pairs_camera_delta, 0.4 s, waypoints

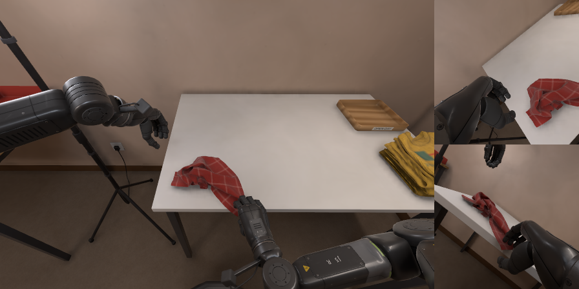R 70 218 580, -14 18 97, -16 -97 16, 34, tips 15 22 124, 21 71 126, 4 72 126, -13 72 122, -28 74 109. L -170 -14 550, 17 72 68, -26 69 -67, 29, tips 15 -25 124, 21 -69 125, 4 -69 126, -12 -70 122, -28 -72 109. Base. Head 0 42. Camera 1349, 0 -70 -72

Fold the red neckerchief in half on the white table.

R: position x=+0 y=+0 z=+0 rotation rx=-0.1 ry=+0.1 rz=-0.1 grip=-8 thumb thumb_x=+0 thumb_y=+4 thumb_z=+0 index index_x=+0 index_y=-6 index_z=+0 middle middle_x=+0 middle_y=-2 middle_z=-1 ring ring_x=+0 ring_y=-6 ring_z=+0 little little_x=+0 little_y=-6 little_z=+0 | L: position x=+0 y=+0 z=+0 rotation rx=-0.1 ry=+0.0 rz=+0.0 grip=+1 thumb thumb_x=+0 thumb_y=+0 thumb_z=+0 index index_x=+0 index_y=+0 index_z=+0 middle middle_x=+0 middle_y=+0 middle_z=+0 ring ring_x=+0 ring_y=+0 ring_z=+0 little little_x=+0 little_y=+0 little_z=+0 | base forward=+0 left=+0 turn_left=+0.0 | head pan=-0.2 tilt=+0.0
